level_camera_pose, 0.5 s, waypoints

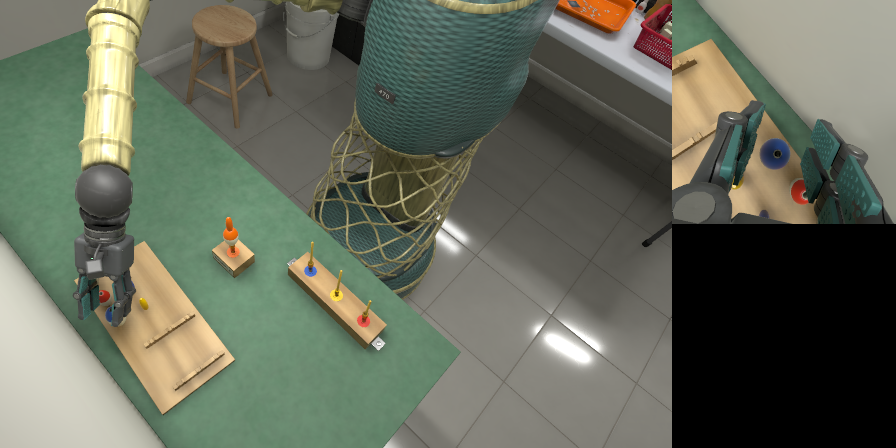R -320 830 340, -9 84 -53, -99 0 17, 48. Base. Camera 1735, 11 82 56, 99 -13 0
R420708335491584447401500517048 B500500500

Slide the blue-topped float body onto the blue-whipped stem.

R420719335491584447401500517048
